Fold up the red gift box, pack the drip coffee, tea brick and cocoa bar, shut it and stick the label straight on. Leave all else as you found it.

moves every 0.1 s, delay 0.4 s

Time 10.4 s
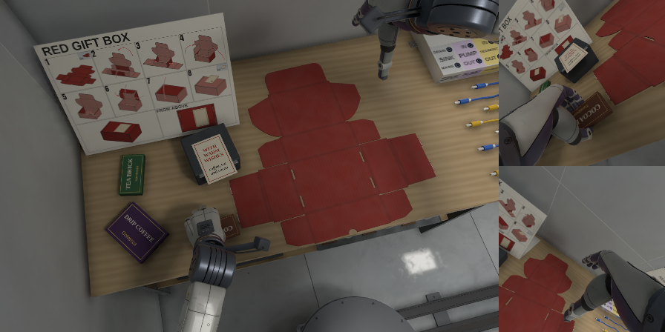C568 R555631357500600500478500597096t515488623i521606624m504606625r487607622l472604602e641601317 L479723294500600500528500404047t516482624i521420626m504421625r488422622l473425609e471672189

hold
hold
L500501500t499487498i500508499m500504499
Lt500496500i500503500m500501500r500501500
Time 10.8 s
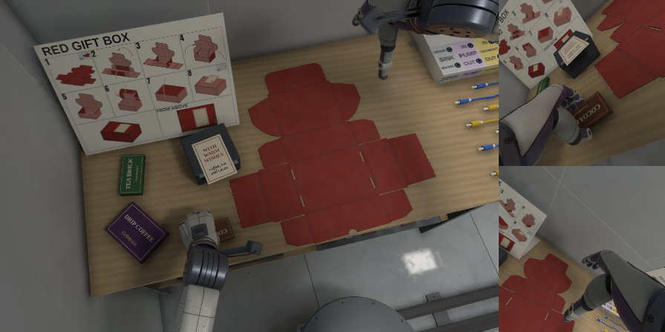C568 R555631357500600500478500597096t515488623i521606624m504606625r487607622l472604602e641601317 L478726294500600500528500404047t516482624i521420626m504421625r488422622l473425609e472673188

Lt500501500i500499500m500499500r500499500l500499500
Lt500503500i500496500m500496500r500496500l500496500
Lt500504500i500495500m500494500r500494500l500494500
Lt500511500i500491500m500491500r500491500l500487500
Lt500509500i500495500m500495500r500494500
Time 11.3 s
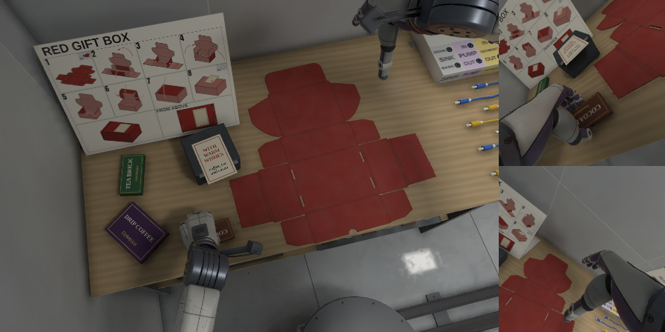C568 R555631357500600500478500597096t515488623i521606624m504606625r487607622l472604602e641601317 L478727294499600500528500404048t515484625i521420626m504420625r488422622l473425609e472673188

Lt500506500i500498500m500498500
L500497500t500506500i500496500m500496500r500494500l500495498
L500483500t500507500i500494500m500494500r500493500l500493497
L501467501500501500500
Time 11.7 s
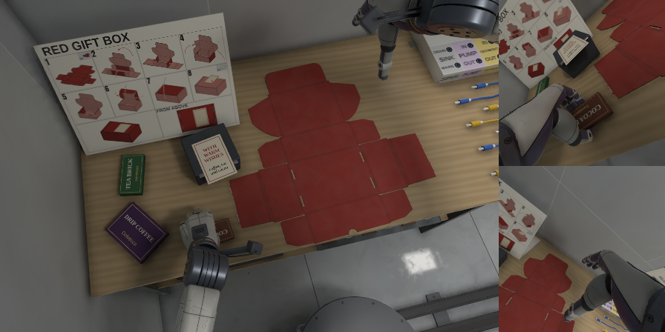C568 R555631357500600500478500597096t515488623i521606624m504606625r487607622l472604602e641601317 L478727294500600500528500404063t515491625i521413626m504413625r487414622l472414610e472673188

L508457504500504500500t500514498i500489499m500485500r500485500l500489495
L517458509500507500500t500512498i500490499
L525468513500513500500r500490499
L528479515500518500500i500495499l499494497
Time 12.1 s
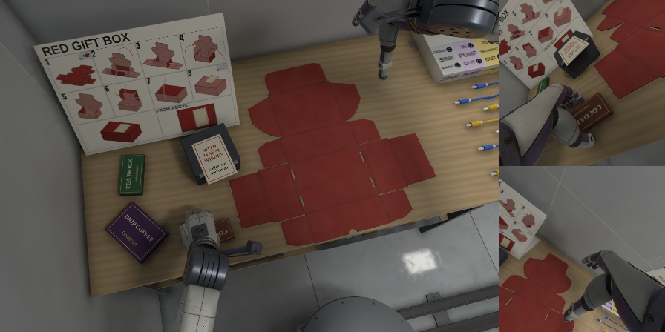C568 R555631357500600500478500597096t515488623i521606624m504606625r487607622l472604602e641601317 L478723294500600500528500404076t515499625i521407626m504408625r487407622l473409608e470671188

L532488516500522499500l499494497
L535492518500522499500
L537494519500522499500
L538495520500522500500
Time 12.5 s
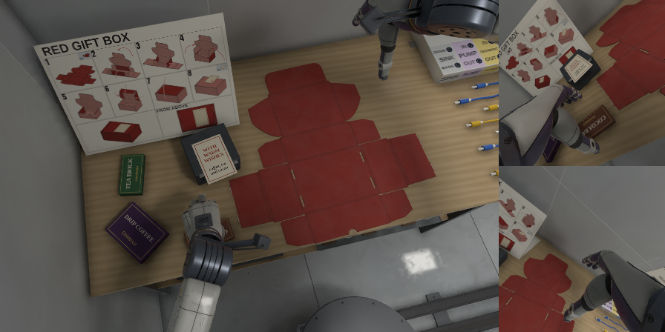C568 R555631357500600500478500597096t515488623i521606624m504606625r487607622l472604602e641601317 L484709297499600500517500401096t515511623i521397625m504394626r487394622l473401605e466666194

L537495520500522500500
L537495519500522500500
L537494519500522499500
L538494519500522499500
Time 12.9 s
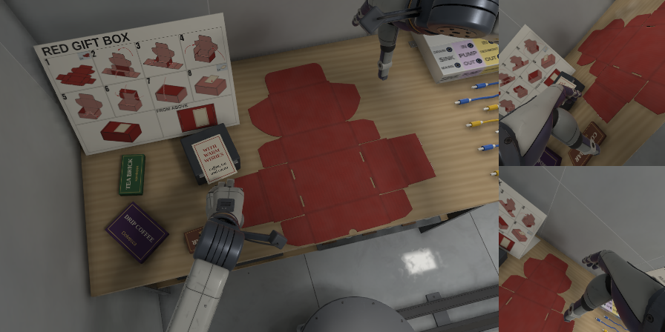C568 R555631357500600500478500597096t515488623i521606624m504606625r487607622l472604602e641601317 L497706303500600500489500401096t515512623i521394624m504394625r487393621l472396602e466669204

L537496519500521499500
L537497519500522500500
L536499518500522500500
L533500517501522500500
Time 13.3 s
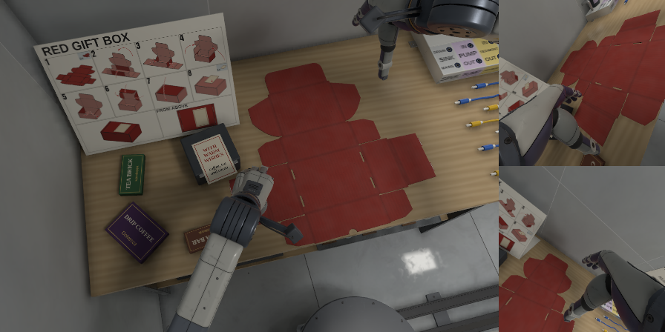C568 R555631357500600500478500597096t515488623i521606624m504606625r487607622l472604602e641601317 L510705309499600500464499407096t515512623i521394624m504394625r487393621l472396602e468673214

L532501515501521499500
L530502515500522499500
L530502515500522500500
L530504515500522500500
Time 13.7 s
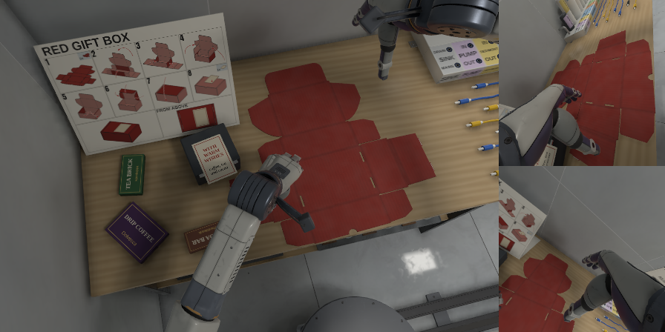C568 R555631357500600500478500597096t515488623i521606624m504606625r487607622l472604602e641601317 L525703317499600500437499423096t515512623i521394624m504394625r487393621l472396602e474678231

L530504514500521500500
L529505514500521500500
L527503513500520500500
L524503512500517500500
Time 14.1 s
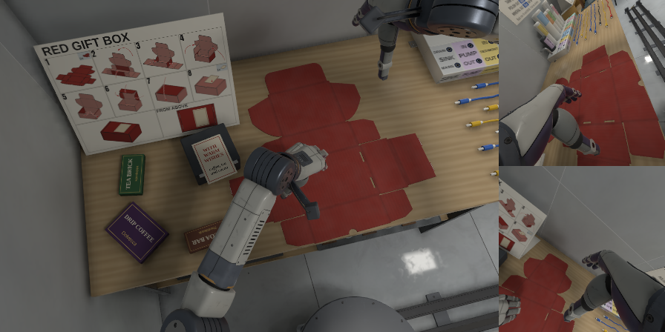C568 R555631357500600500478500597096t515488623i521606624m504606625r487607622l472604602e641601317 L536704323500600500417500444096t515512623i521394624m504394625r487393621l472396602e481679244

L516502507500511500500
L507501503
hold
hold
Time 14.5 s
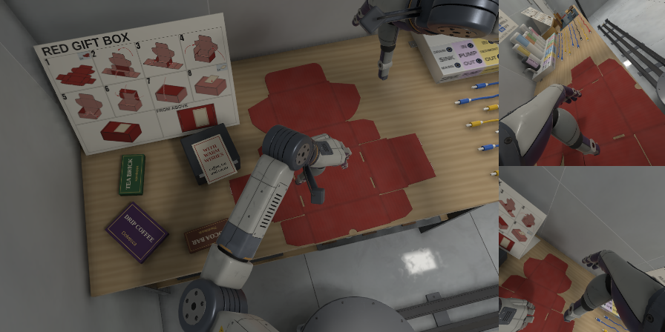C568 R555631357500600500478500597096t515488623i521606624m504606625r487607622l472604602e641601317 L546706327499600500406499465096t515512623i521394624m504394625r487393621l472396602e487679252

hold
hold
hold
hold
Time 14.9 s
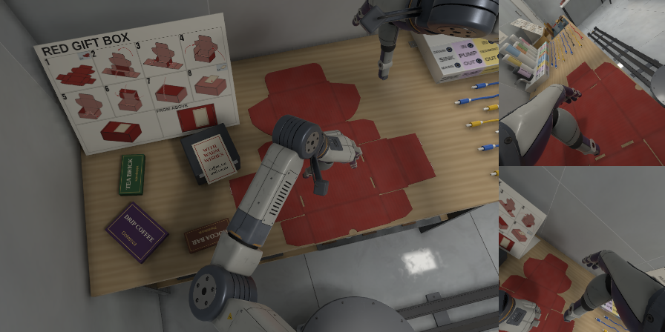C568 R555631357500600500478500597096t515488623i521606624m504606625r487607622l472604602e641601317 L550706329499600500403499475096t515512623i521394624m504394625r487393621l472396602e490679257

L500500500
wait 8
Rm500497500
Ri498500500m500480498r500487501l500497502
Ri496500500m501453483r500460494l502476507
Ri495500500m502443459r502439468l506444494
Ri496500500m502459454r503448450l507438465
Rm501483466r502474452l505460454
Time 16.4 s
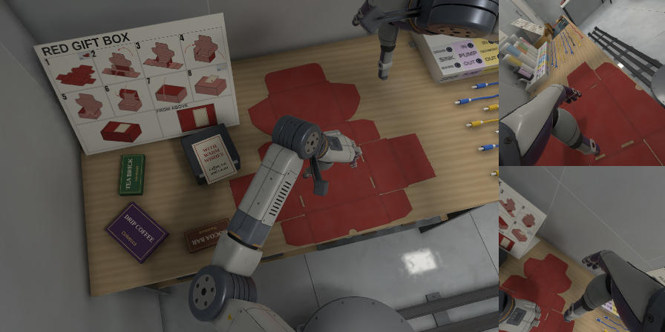C568 R555631357500600500478500597096t515488623i521606624m504605625r487607622l472604602e641601317 L550706329499600500403499474096t515512623i521394624m504394625r487393621l472396602e490679257

Rm501497485r501494473l502489463
Rl500500487
Rl501500497
Rr500500499l501500498
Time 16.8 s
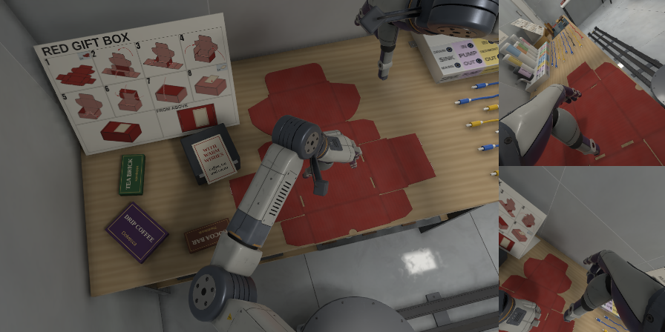C568 R555631357500600500478500597072t515488623i516605624m506545583r490542584l478541586e641601317 L550706329499600500403499474096t515512623i521394624m504394625r487393621l472396602e490679257

Rl500501497
Li499500500m500508500r500502501
Li497500500m500535493r500521500l500510505
Li495500499m501556471r501556483l504539505
Li495500499m502551455r502562457l507562484
Lm501528461r503543450l506554457
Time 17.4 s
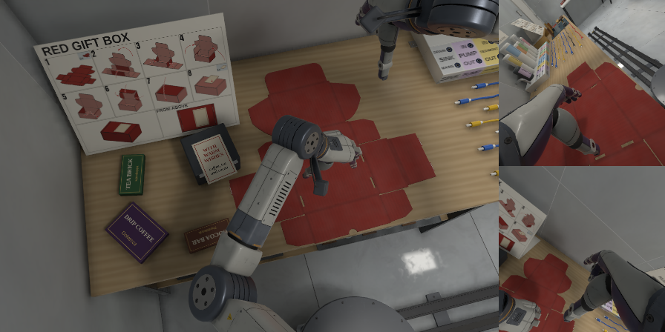C568 R555631357500600500478500597072t515488623i515605624m506544575r490540566l479539560e641601317 L550706329499600500403499474096t515512623i521394624m504394625r487393621l472396602e490679257

Lr501515464l503527453
Lr501502486l500503474
Lm501501494l500499493
Li500496499r501500498l501500498
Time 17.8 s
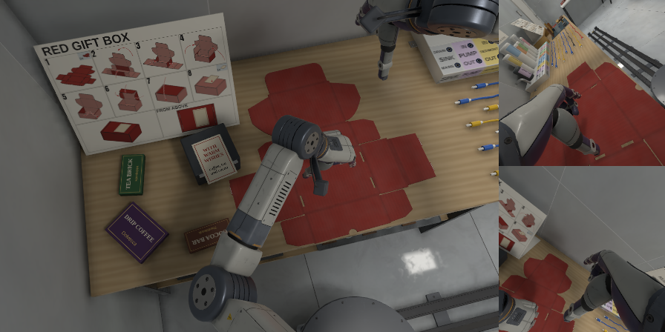C568 R555631357500600500478500597072t515488623i515605624m506544575r490540566l478539560e641601317 L550706329499600500403499474071t515512623i516398625m505453591r489455594l477448600e490679257

Lr500499495l501500497
Lm500500499r500499496
R499501499499500501500 Lr500500498
R496504496497499503500 Lr500500499
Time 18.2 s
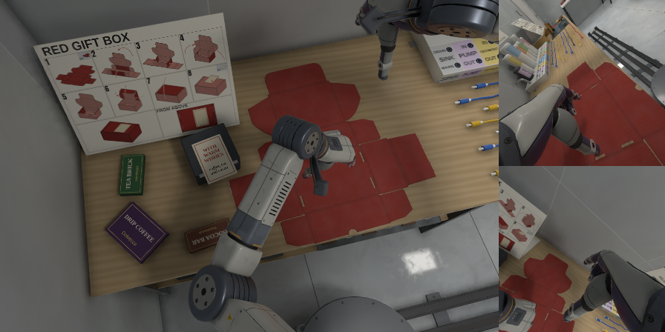C568 R555631357500600500478500597072t515488623i515605624m506544575r490540566l478539560e641601317 L550706329499600500403499474069t515512623i515398625m506457577r490461571l478461563e490679257

R493507493494498505500
R490510489492497507500e504505502
R488511485489497510500e506505502
R485512480486497513500e507508503
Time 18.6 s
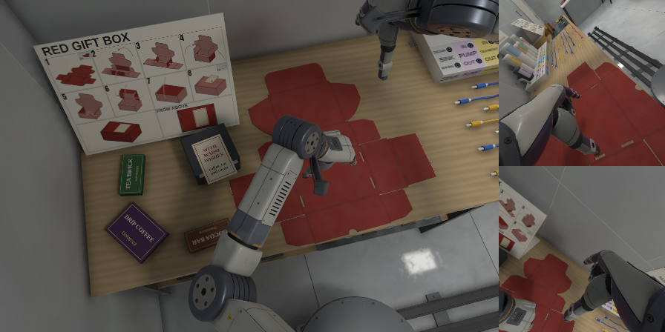C568 R555631357500600500478500597072t515488623i515605624m506544575r490540566l478539560e641601317 L550706329499600500403499474071t515512623i515394624m506457574r490460567l479461560e490679257

R483512476483497515500e508513504
R480510472480497518500e510514504
R478508468476497520500e510516504
R478503465473498522500e512518504
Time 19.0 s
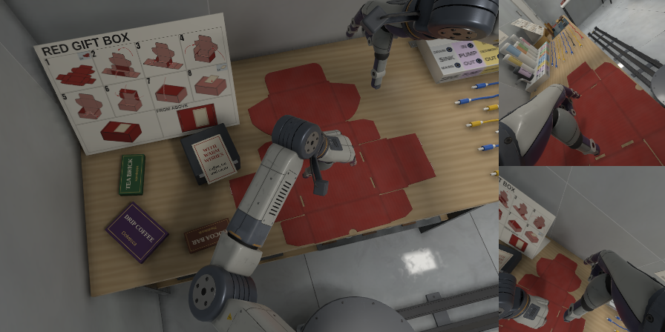C568 R551634353491599490474507596072t515488623i515605624m506544575r490540566l478539560e642603318 L550706329499600500403499474071t515512623i515394624m506457574r490460566l479461560e490679257

R479497464469500524500e514520504
R480489463466502526500e515523504
R482481466463504527500e514525504
R485474470460505527500e515527503
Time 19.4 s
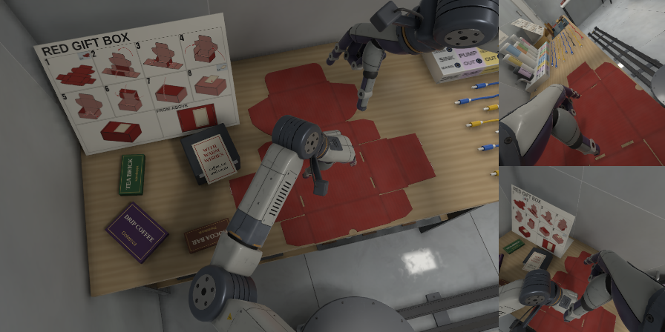C568 R542638340469587462466527590072t515488623i515605624m506544575r490540566l478539560e646610320 L550706329500600500403499474071t515512623i515394624m506457574r490460566l479461560e490679257

R490467477456507527500e519527501
R495461486452509527500e520529500
R501457498449512526500e521530499
R506455511447514525500e520530498
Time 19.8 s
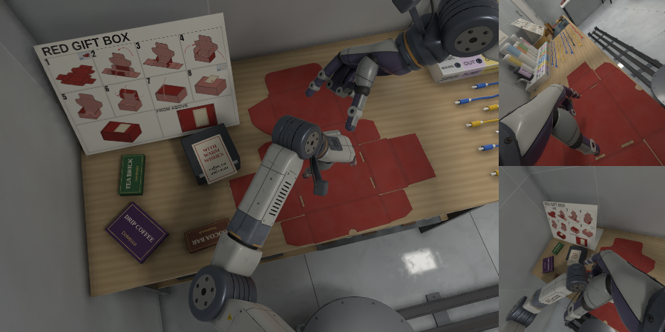C568 R534633327447556437457547577072t515488623i515605624m506544575r490540566l478539560e650616321 L550706329500600500403500474071t515512623i515394624m506457574r490460566l479461560e490679257

R513461525444515523500e520529497
R519468538443516522500e522529495
R524479549440517519500e521529494
R529492558438517517500e522530492
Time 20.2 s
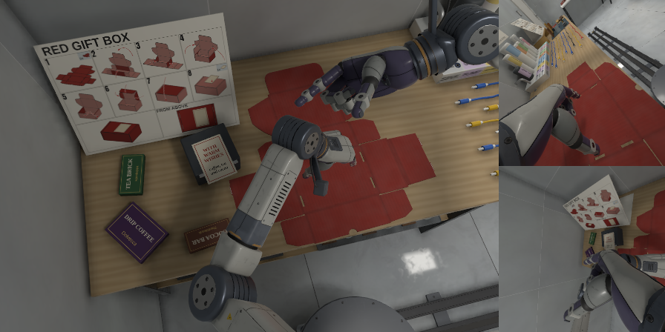C568 R531617321430493429444567549072t515488623i515605624m506544575r490540566l478539560e656626321 L550706329500600500403500474071t515512623i515394624m506457574r490460566l479461560e490679257

R533508563438517515500e521529491
R536525564437517512500
R537543560437517509500
R538557553437516507500
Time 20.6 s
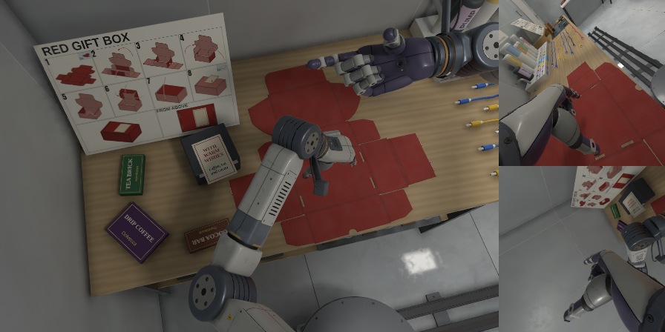C568 R538601337431430481428569506072t515488623i515605624m506544575r490540566l478539560e666638319 L550706329500600500403500474071t515512623i515394624m506457574r490460566l479461560e490679257

R538569541438516505500e521525486
R537579528439515503500e520524485
R535585513441513500500e519523484
R534587499443512499500e519519484
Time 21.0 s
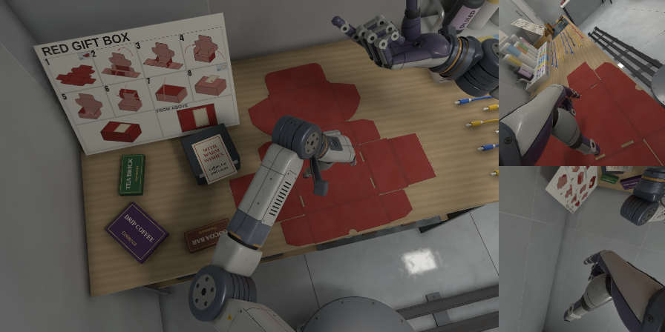C568 R552612363446435553416548474072t515488623i515605624m506544575r490540566l478539560e675647315 L550706329500600500403500474071t515512623i515394624m506457574r490460566l479461560e490679257

R533584485445510497500e519516485
R532581473447509495500e518514485
R530573463450507494500e517511486
R528565455453506493500e516510486
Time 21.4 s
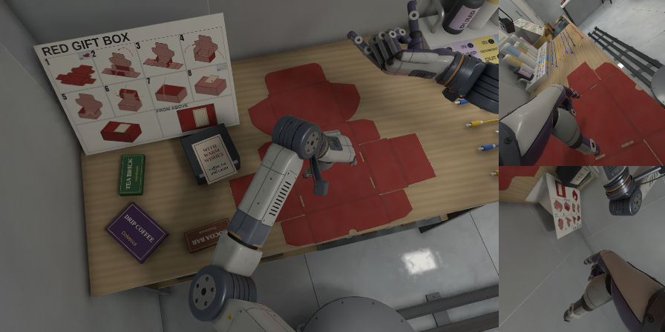C568 R567643374462493592409519464072t515488623i515605624m506544575r490540566l478539560e682656309 L550706329500600500403500474071t515512623i515394624m506457574r490460566l479461560e490679257

R527557448455505493500e515509486
R526547446459503492500e514508487
R525538446463502492500e513506488
R523529448467500492500e511505489
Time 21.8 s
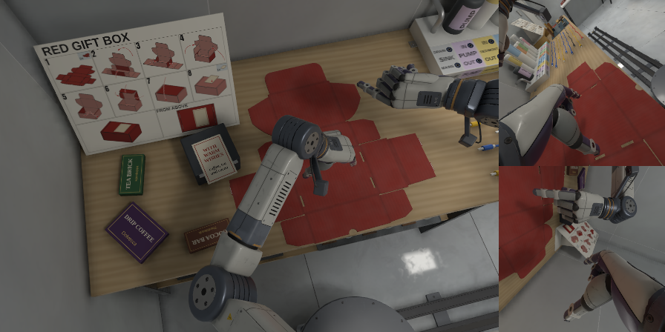C568 R579675363473554580405500468072t515488623i515605624m506544575r490540566l478539560e689661303 L550706329500600500403500474071t515512623i515394624m506457574r490460566l479461560e490679257

R521521452470500493500e509504490
R518515456474499493500e508503492
R516512461478499494500e507503493
R514508468482499495500e506503494
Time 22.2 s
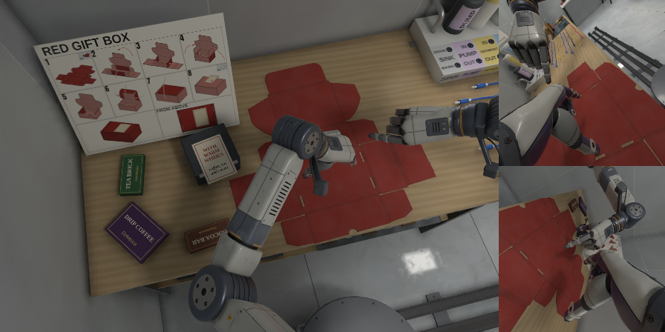C568 R589694341482589543404494474072t515488623i515605624m506544575r490540566l478539560e694663298 L550706329500600500403500474071t515512623i515394624m506457574r490460566l479461560e490679257

R512505475485499496500
R508502481489499497500
R505501488493499498500
hold
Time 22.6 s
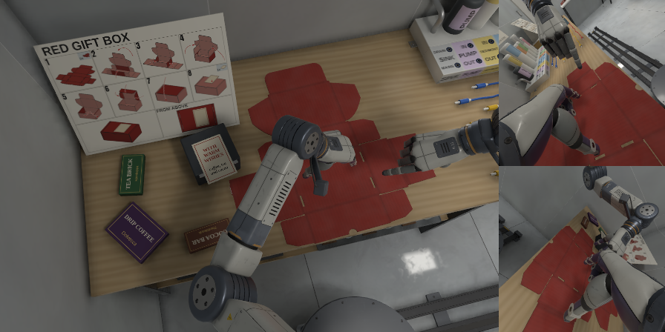C568 R596700324490599512403493475072t515488623i515605624m506544575r490540566l478539560e698664295 L550706329500600500403500474071t515512623i515394624m506457574r490460566l479461560e490679257

hold
R500500500
R500500500
hold
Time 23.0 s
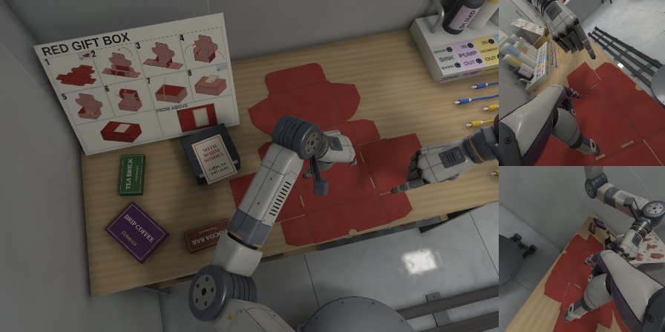C568 R599701316493600499404493475072t515488623i515605624m506544575r490540566l478539560e699665294 L550706329500600500403500474071t515512623i515394624m506457574r490460566l479461560e490679257

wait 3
R500512500t500502501i500496501 L500515499
R500524500t500512501i500483499 L500528497
R500532499i500484498 L500536497
R500530500t500513501i500486493 L499529499
R500526500i501487484 L500518500
R500520500500500500500t500503498 L500508500
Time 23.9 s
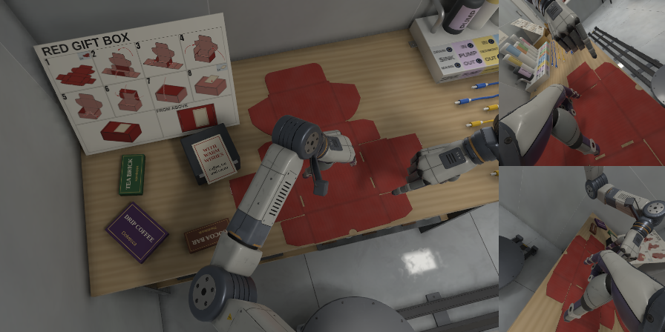C568 R599703316493600498404493475070t515488623i515603624m506544575r490540566l478539560e698666293 L550709329499600500403499474071t515512623i515394624m506457574r490460566l479461560e490681255

R500512500t500506493i500497492
R500505500t500510486i500499497
Rt501511483
Rt500509493i500496498r500500499
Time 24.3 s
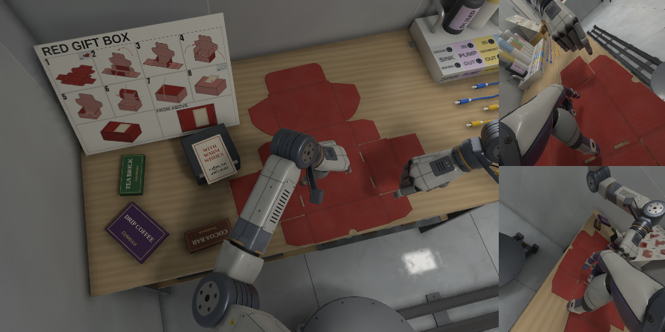C568 R599714316493600498404493475044t515503625i516580614m506544575r490540566l478539560e698670291 L550718328500600500403500474071t515512623i515394624m506457574r490460566l479461560e491683253

Rt500507504i501491498m500500497r500500498l501500498
Rt500500499i500501500m500500499r500501500l501500500
Rt499501497i500499500
Rt500498493i499505501m500500502r500500501l500500501
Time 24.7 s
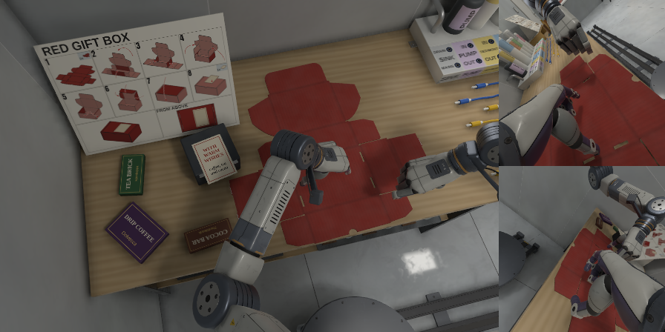C568 R599716316493600498404493475031t516514610i516577608m506544575r490540566l478539560e698670291 L550719328500600500403500474071t515512623i515394624m506457574r490460566l479461560e491683253

Rm500500501
hold
hold
hold
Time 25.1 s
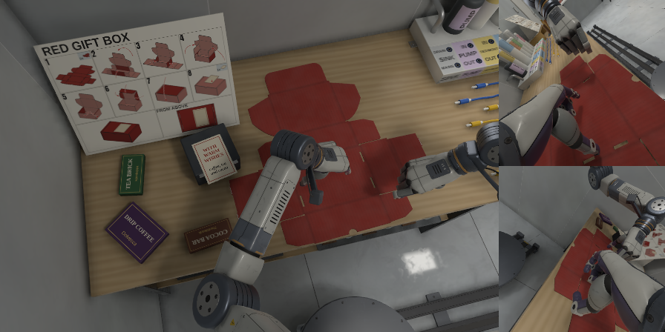C568 R599716316493600498404493475027t516517611i516575607m506544573r490541566l479539559e698670291 L550719328500600500403499474071t515512623i515394624m506457574r490460566l479461560e491683253

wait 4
R500510500 L500508500
R500519501 L500517500
R501524500 L501521500
R501519501 L500518501
R500512500 L500515501
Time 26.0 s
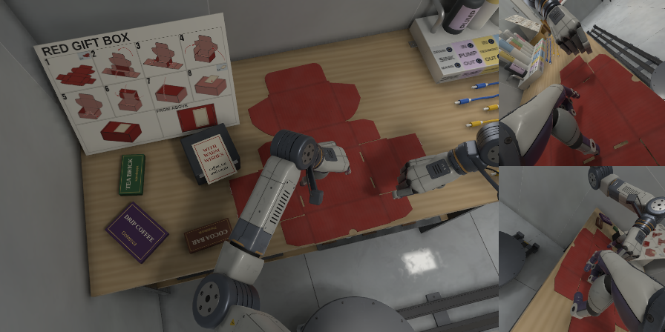C568 R599716316493600498404493475029t516516607i516577608m506544574r490540566l479539560e698670291 L550719328499600500403499474071t515512623i515394624m506457574r490460566l479461560e491683253

L500513500
L500509499
hold
L500504500
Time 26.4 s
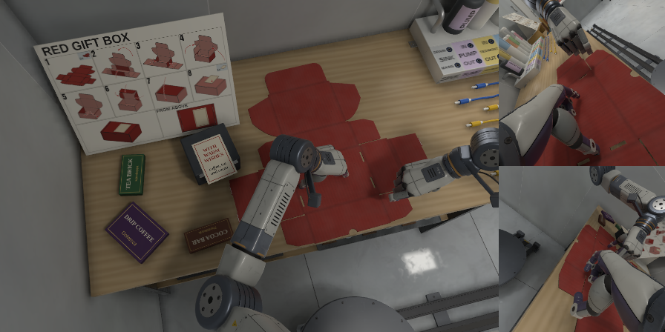C568 R599723316493600498404493475029t516516607i516577608m506544574r490540566l479539560e697672289 L550725328500600500403499474071t515512623i515394624m506457574r490460566l479461560e492685252

L500504500
hold
Li500501500
hold
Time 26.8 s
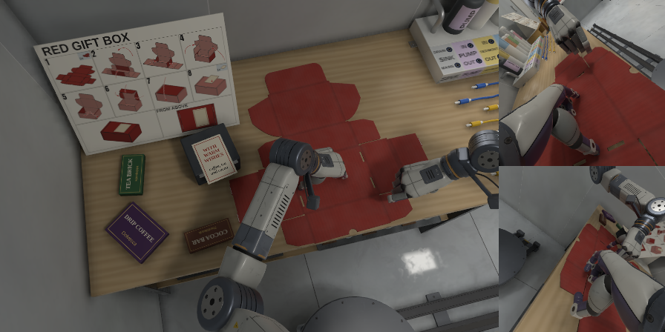C568 R599724316493600498404493475029t516516607i516577608m506544574r490540566l479539560e697673289 L550727328500600500403500474072t515512623i515394624m506457574r490460566l479461560e493686252

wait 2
Lt500499500
Lt500497500
Lt500496501
hold
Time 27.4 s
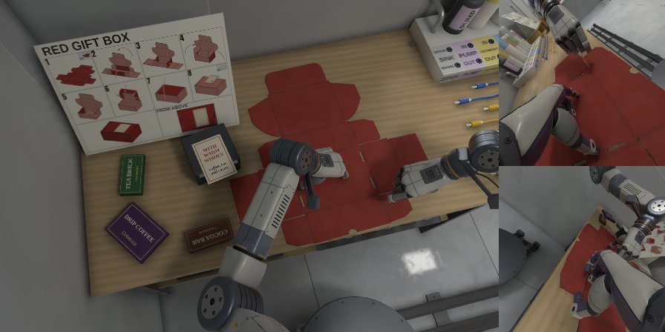C568 R599724316493600498404493475029t516516607i516577608m506544574r490540566l479539560e697673289 L550727328500600500403500474072t515512622i515394623m506457574r490460566l479461560e493686252

Lt500495502i500502501
Li500504501
Lt500496501i500505502
Li501506501
Lt501496500i501507502
Li501508502
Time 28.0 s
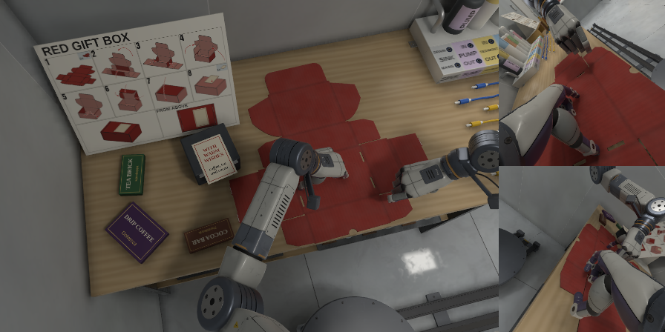C568 R599724316493600498404493475029t516516607i516577608m506544574r490540566l479539560e697673289 L550727328500600500403500474072t515512623i515394623m506457574r490460566l479461560e493686252

Li500509503
Li500510503
Li500511503
Li500512503
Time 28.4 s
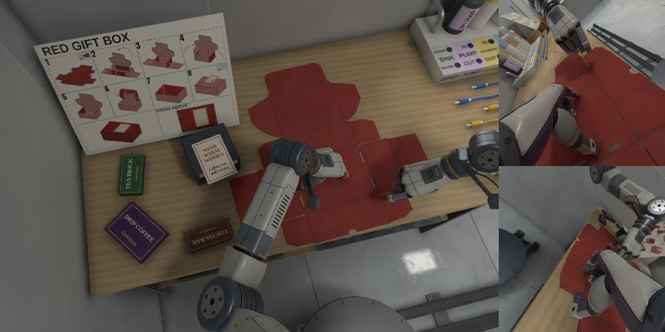C568 R599724316493600498404493475029t516516607i516577608m506544574r490540566l479539560e697673289 L550727328500600500403500474071t515511623i515395623m506457574r490460566l479461560e493686252

Li501512503
Li501512503
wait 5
R499509500 L498508499
R498518500 L498511499
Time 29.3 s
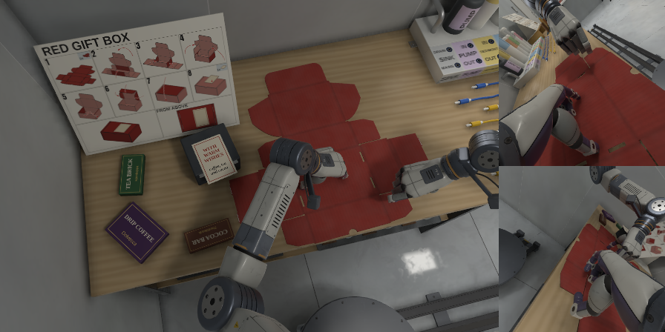C568 R599724316493600498404493475029t516516607i516577608m506544574r490540566l479539560e697673289 L550727329500600501403501474067t516510623i515399625m506457574r490460566l479461560e493686252

R497521499 L498515499t499498500
R496516500 L498517499t499498501
R494509500 L498518499
R492505500 Lt499497501
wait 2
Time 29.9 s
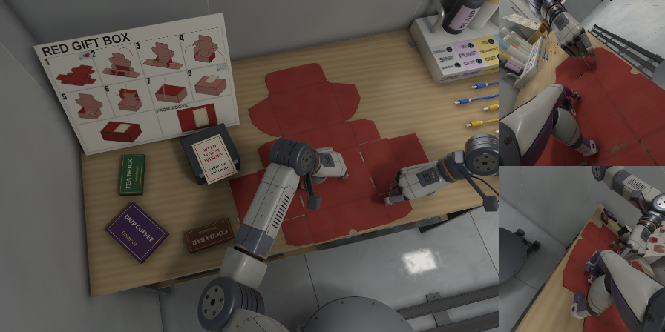C568 R599729316493600498404493475029t516516607i516577608m506544574r490540566l479539560e695675288 L551727329501600501403501474067t516510622i516399625m506457574r490460566l479461560e493686252

Rt499502499
Rt499503499 Li500507501
hold
Rt499504499 Lt498496500
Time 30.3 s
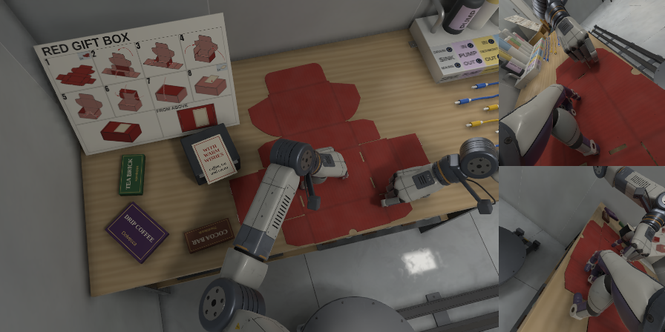C568 R597731315493600499403493475031t516514607i516577608m506544574r490540566l479539560e694676288 L551727329501600501403502474068t516511623i516401626m506457574r490460566l479461560e493686252

hold
Li500508502
Rt499504498 Li500509502
hold
Rt499505498
hold
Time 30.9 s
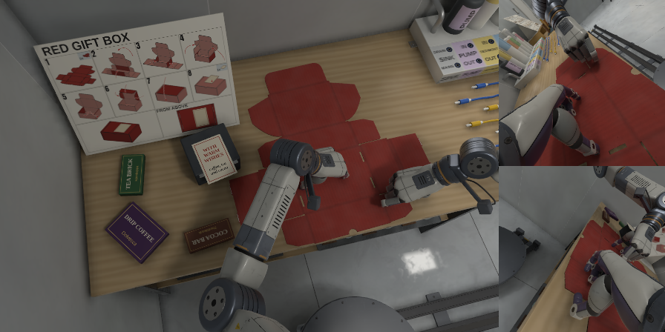C568 R597731315493600499403493475030t516515607i516577608m506544574r490540566l479539560e694676288 L551727329501600501403501474068t516511622i515400625m506457574r490460566l479461560e493686252

hold
R494499500500500499500
R494497500500500497500 Lt498496501i501509502
R493495500500500496500t498504498
R493493500501499495500t498504497
R492492500501499494500
R491490500501499494500
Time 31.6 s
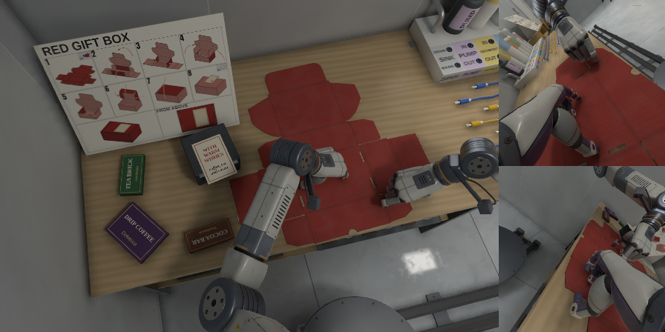C568 R597731315495600499403495475029t516516607i516577608m506544574r490540566l479539560e694676289 L551727329501600501403501474068t516511622i515400625m506457574r490460566l479461560e493686252

R490490499501500493500
R489490499502500492500
R488490499502500492500t498504496 Lt497496501
R487491499502499492500
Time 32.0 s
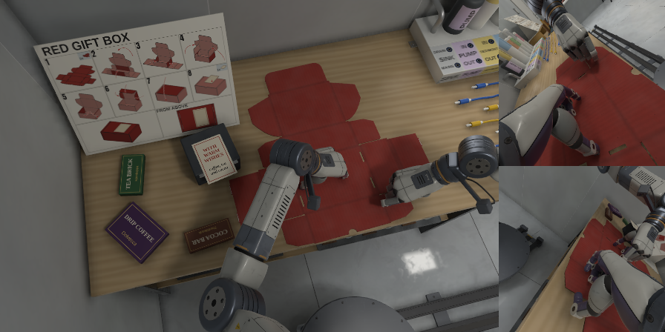C568 R597728315502600501403502475029t516516608i516577608m506544574r490540566l479539560e692675292 L551727329501600501403502474068t516512622i515400625m506457574r490460566l479461560e493686252

R486492498502499492500
R484492498501499493500t498504497 Lt497496500
R482491497500500499500 Lt498496500
R480490497497500506500
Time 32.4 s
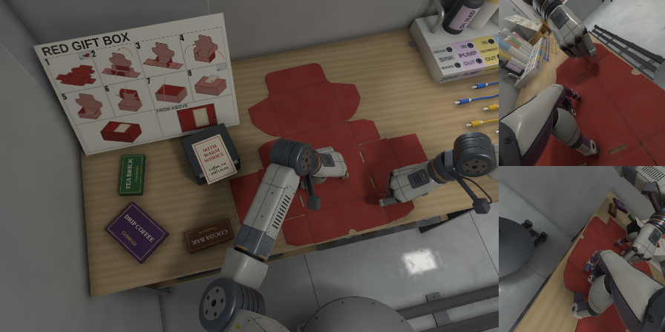C568 R596724315512599503404512475029t516516607i516577608m506544574r490540566l479539560e688673296 L551727329501600501403502474068t515512622i515401625m506457574r490460566l479461560e493686252

R478492496495500514500
R478495496494499518500t498502498
R479499496493499521500t498500499
R480502497493499521500t499498500
